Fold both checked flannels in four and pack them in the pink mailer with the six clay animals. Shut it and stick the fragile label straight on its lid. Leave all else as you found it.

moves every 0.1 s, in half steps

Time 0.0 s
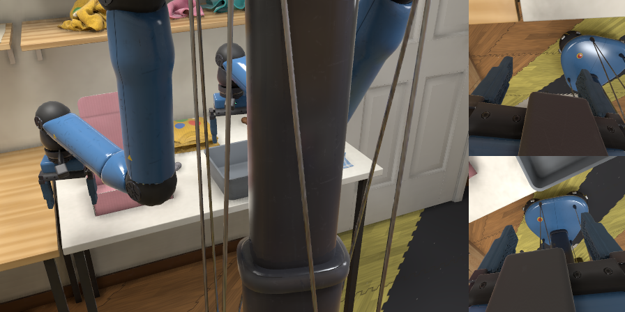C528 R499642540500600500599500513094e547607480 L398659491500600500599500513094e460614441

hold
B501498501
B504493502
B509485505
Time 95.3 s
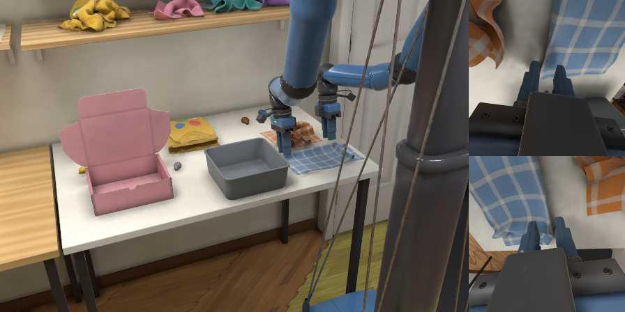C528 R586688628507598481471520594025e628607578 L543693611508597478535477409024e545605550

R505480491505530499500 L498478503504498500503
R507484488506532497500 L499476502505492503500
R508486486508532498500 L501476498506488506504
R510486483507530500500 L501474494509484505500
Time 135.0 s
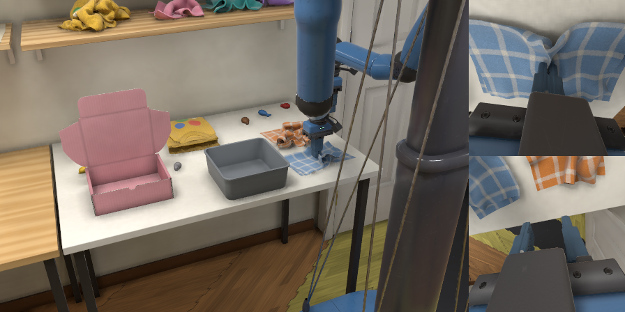C528 R586668648500600500467500594042e629607581 L570694607500600500592501538002e553611533

L501474498
L500474500
L500474500
L500474500501502498500
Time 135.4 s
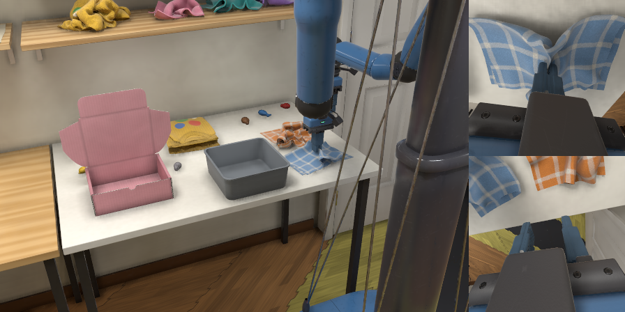C528 R586668648500600500467500594042e629607581 L571688607500600500592500539002e553612532

L501474498
L501478498
L500480500
L500482500
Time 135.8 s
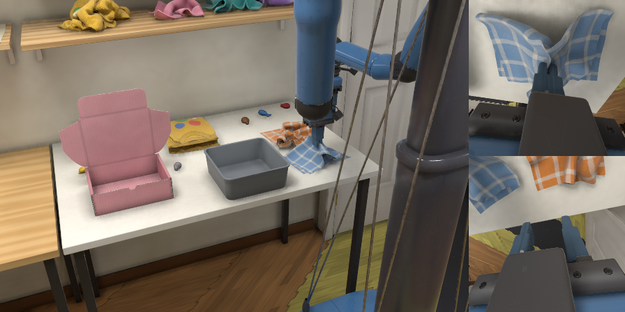C528 R586668648500600500467500594042e629607581 L571683607500600500593500538002e552612530

L500488500
L500494500
hold
hold
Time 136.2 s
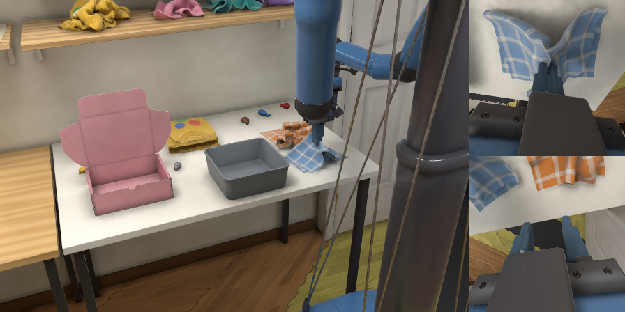C528 R586668648500600500467500594042e629607581 L571682607500600500593500538002e552612530

L500492500
L500482500
L500474500
L500470500
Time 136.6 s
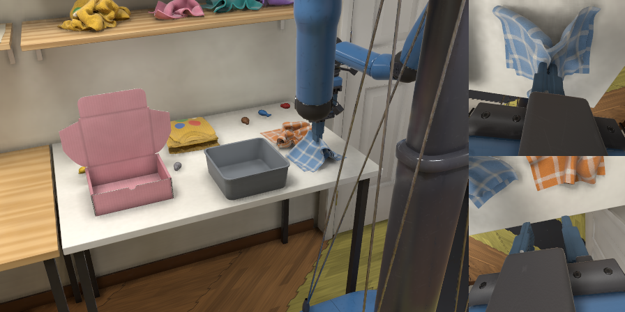C528 R586668648500600500467500594042e629607581 L571678607500600500593500538002e552612529

L500468500497502501500
L500468500
L501468503500500500500
L501468503
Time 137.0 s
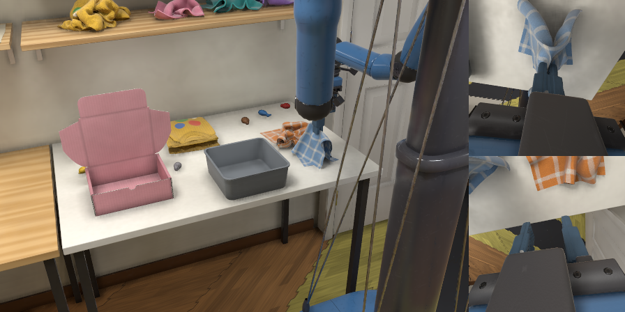C528 R586668648500600500467500594042e629607581 L571671607500600499593500537002e552612530

L500470500
L500474500
L500480500
L500484500
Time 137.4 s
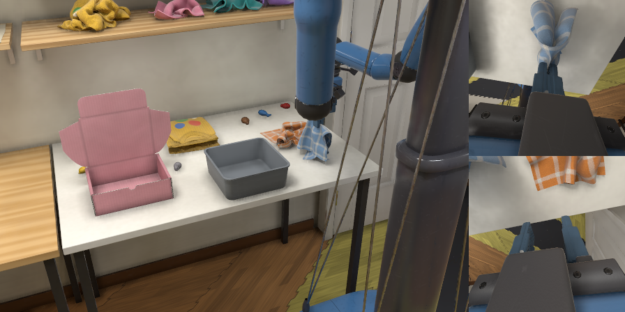C528 R586668648500600500467500594042e629607581 L570665607500600499593500537002e552612530

hold
hold
hold
hold
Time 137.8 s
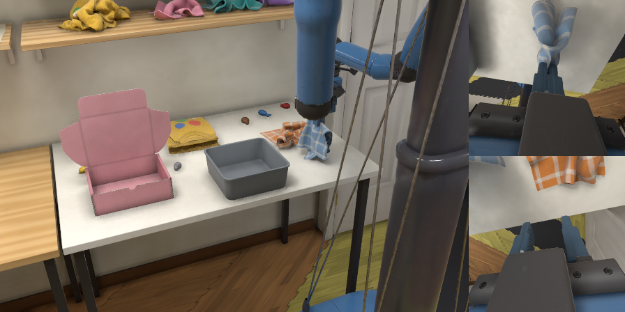C528 R586668648500600500467500594042e629607581 L571664607500600499593500537002e552612530

hold
hold
hold
hold
R500498496 L505496491
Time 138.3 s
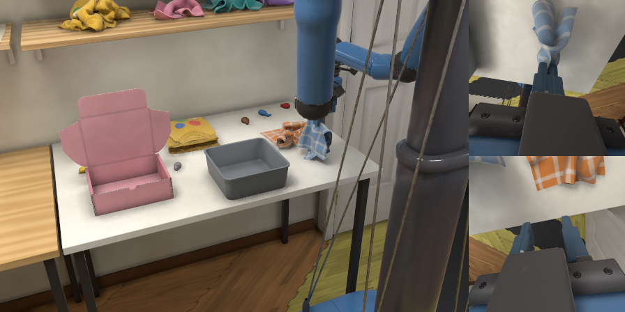C528 R586668648500600500467500594042e629607581 L571664607500600499593500537002e552612530

R501498491500500500497 L512492484
R502496485 L516492477500502500500
R503494483 L517492471
R504496481 L514494469500502500500
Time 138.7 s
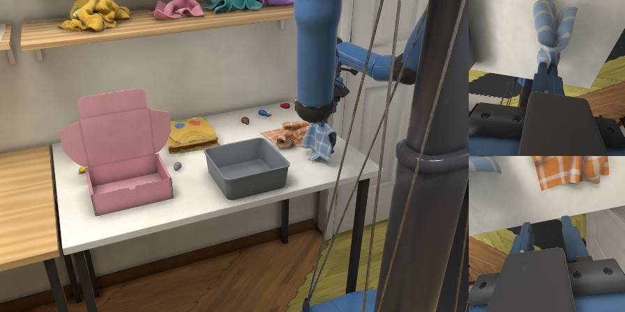C528 R587668645500600500467500594039e630608578 L574663603500600500593500536002e552613526

R503496483 L510498471
R503498483 L506508474
R501498482500500500497 L504516477
R501498482 L503522479
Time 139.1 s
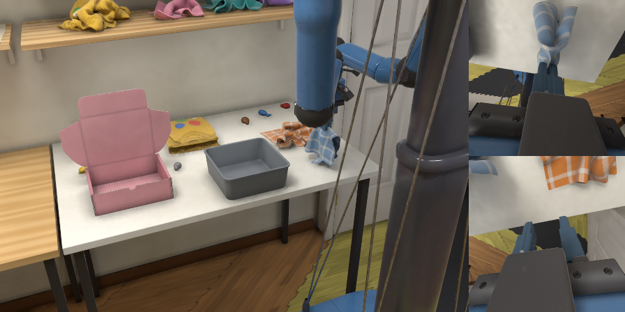C528 R587667641500600500467500594036e632609575 L575664597500600499593500536002e551613521

R503496483 L501524482
R503498483 L492526486
R503500483 L485524489
R503500483 L480522491
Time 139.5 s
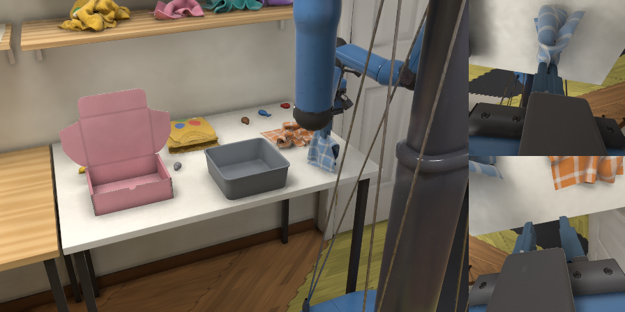C528 R588667638500600500467500594036e633610572 L574670594500600499593500536002e550614518

R500498484500500500497 L476524490
R500500484 L472524488502500501500
R500500484 L473522491
R498500483 L473520491
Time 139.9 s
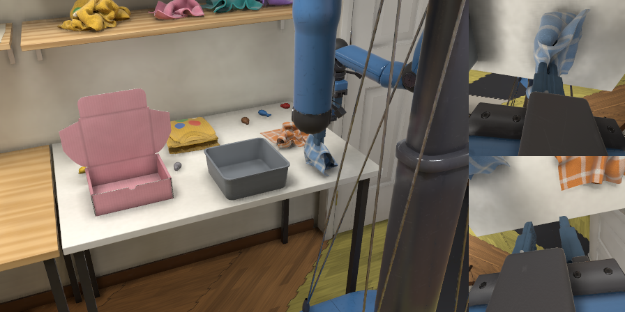C528 R588667634500600500467500594036e634611569 L568675591500600500593500536002e548614514

R498500483 L476520490
R498500483 L476520490
R496500484 L477522491
R494502483 L477522489
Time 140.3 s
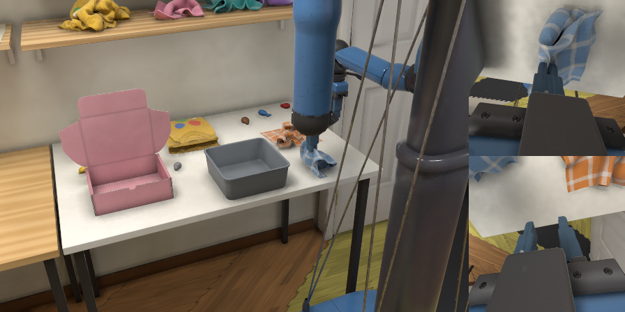C528 R588667630500600500467500594033e636612567 L563680589500600500593500536002e548614511

R494502483 L476520490
R494502483 L476518490
R493502484 L477518491
R492502486 L477518491
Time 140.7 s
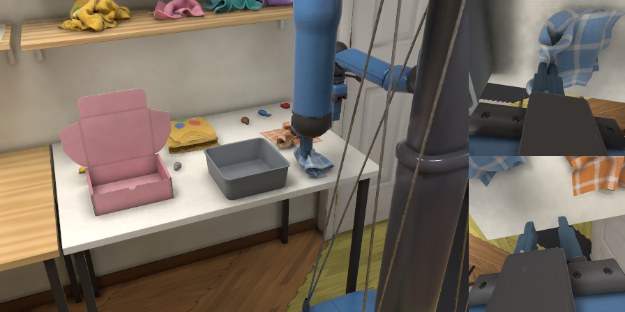C528 R586668627500600500467500594033e636612565 L557684587500600500593500536002e547614509

R494502487 L479516492
R495502488 L483512493
R496502491 L489508496
L494504499
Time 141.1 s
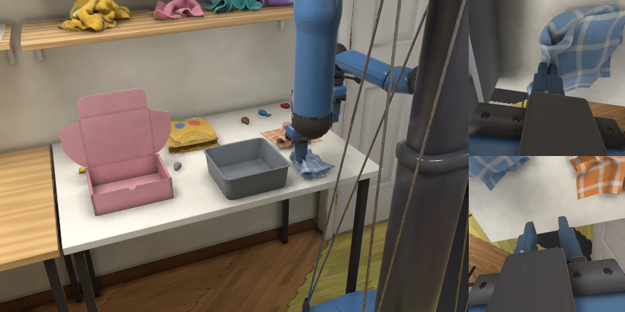C528 R585668624500600500467500594033e637612563 L553687586500600500593500536002e547614507

hold
hold
hold
R486506492500498500500 L500500500501500498500
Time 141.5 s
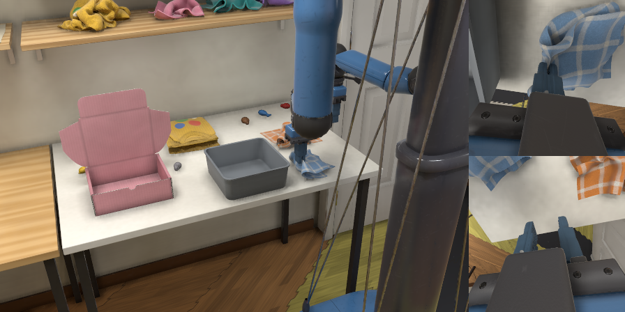C528 R584668624500600500467500594033e637612563 L553688586500600500593500536002e547614507

R470514485500494500500 L500500500500500496500
R457522479500492500500 L501498498501502494500
R449528477502490501500 L500498500502502492500
R451530476502488501500 L500500500503500490500
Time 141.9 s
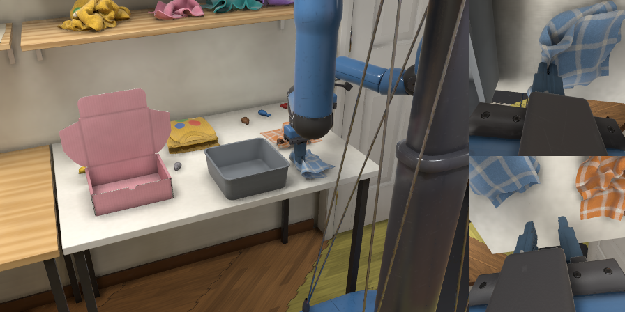C528 R575674619500600501461500592033e633612564 L553687586505600502593495535002e547614507

R456530476500488500497 L500500500503498490500
R461530480500488500500 L501500498505500491500
R467530485499488502500 L501500498505500491500
R475530488499490502500 L500500500503500490500
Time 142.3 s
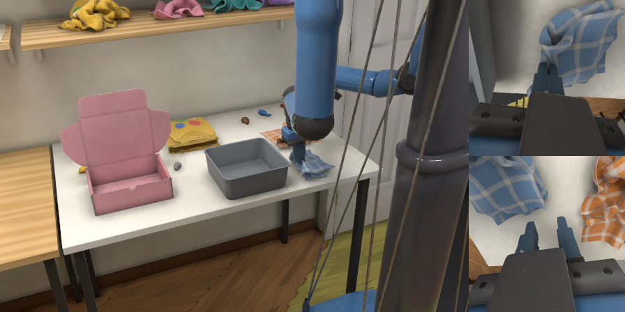C528 R567681615500600500452500588030e629611566 L553688586512599505593487536002e548614505

R483530490500490500500 L499498502503500490500
R490530494500492500500 L500500500502500492500
R495530497 L501500498502500492500
R497530498 L501500498503500490500
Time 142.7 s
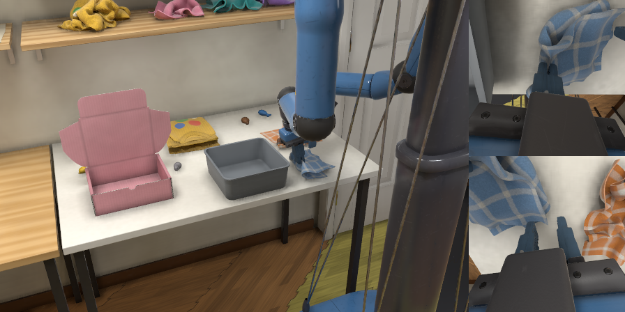C528 R564688614501600500449500586030e626610567 L553688586519598507591480535002e548614504

R497530498 L500500500505500491500
R499526497 L500500500504500493500
R501524498 L500498500502500492500
R500520500 L500498500501500494500
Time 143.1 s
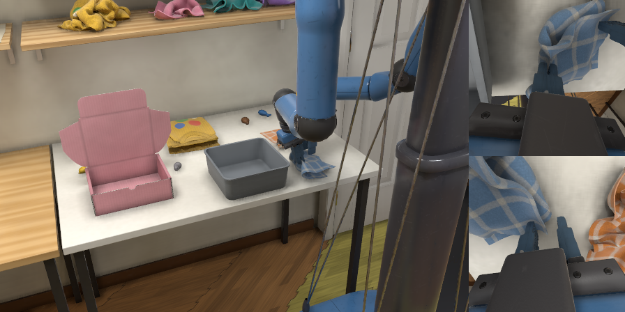C528 R564694614500600500449500586030e624609568 L553687586525597509590474535002e549614503

R500514500 L500500500500500496500
hold
hold
R500500500
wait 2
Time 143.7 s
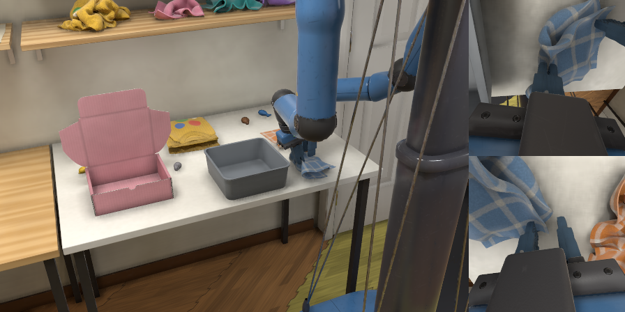C528 R564695614500600500449500586030e624609568 L553688586526596509590473535002e549614503

R500502500
R503506499
R503506499
R503504499
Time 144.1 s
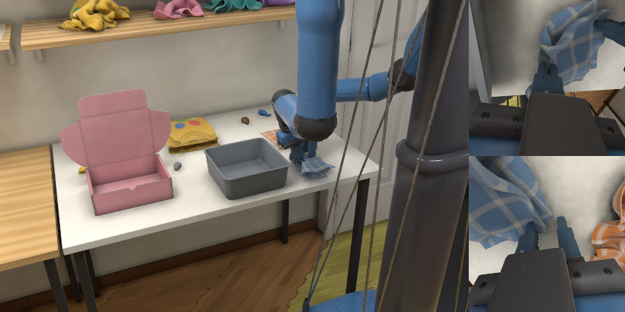C528 R564696614500600500449500586030e624609568 L553688586526596509590473535002e549614503

hold
hold
R502500501500500500495
R503500499
hold
